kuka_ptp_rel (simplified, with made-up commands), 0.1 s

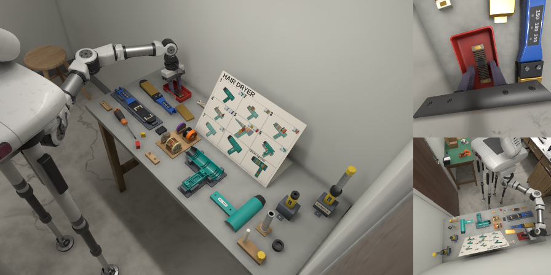R joints -24 98 96 66 70 83 67, 861 -141 28, -6 -20 -98, -95 30 0, 35. Torso joints 507. Base. Camera -141 -793 1021, 60 27 -75, 48 -87 7

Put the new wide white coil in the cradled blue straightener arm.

PTP_REL {A1 0.28, A2 0.48, A3 -0.30, A4 -0.33, A5 -0.30, A6 0.52, A7 -0.09}
